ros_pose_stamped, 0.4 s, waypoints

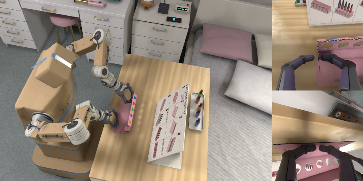R 430 -41 6, 60 35 -72, -31 93 20, 5, tips 0 -11 130, 0 11 130. L 497 105 42, 69 -1 -72, -3 -100 -2, 15, tips 0 16 130, 0 -15 131. Base. Camera 586 -772 1404, -5 57 -82, 99 16 5
right_pose: {position: {x: 0.4303, y: -0.0411, z: 0.0064}, orientation: {x: -0.110, y: 0.921, z: 0.150, w: 0.342}}
right_gripper: {position: 0.0054}
right_thumb: {thumb_x: 0.0000, thumb_y: -0.0114, thumb_z: 0.1302}
right_index: {index_x: 0.0000, index_y: 0.0106, index_z: 0.1301}
left_pose: {position: {x: 0.4965, y: 0.1053, z: 0.0417}, orientation: {x: -0.927, y: 0.016, z: -0.375, w: 0.002}}
left_gripper: {position: 0.0146}
left_thumb: {thumb_x: 0.0000, thumb_y: 0.0158, thumb_z: 0.1295}
left_index: {index_x: 0.0000, index_y: -0.0153, index_z: 0.1308}
base: {forward: 0.0000, left: 0.0000, turn_left: 0.000}

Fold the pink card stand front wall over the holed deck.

right_pose: {position: {x: 0.4301, y: -0.0413, z: -0.0013}, orientation: {x: -0.111, y: 0.922, z: 0.152, w: 0.337}}
right_gripper: {position: 0.0148}
right_thumb: {thumb_x: 0.0000, thumb_y: -0.0205, thumb_z: 0.1363}
right_index: {index_x: 0.0000, index_y: 0.0109, index_z: 0.1303}
left_pose: {position: {x: 0.4752, y: 0.1057, z: 0.0642}, orientation: {x: -0.927, y: 0.010, z: -0.374, w: -0.001}}
left_gripper: {position: 0.0145}
left_thumb: {thumb_x: 0.0000, thumb_y: 0.0163, thumb_z: 0.1295}
left_index: {index_x: 0.0000, index_y: -0.0153, index_z: 0.1307}
base: {forward: 0.0001, left: -0.0001, turn_left: 0.000}
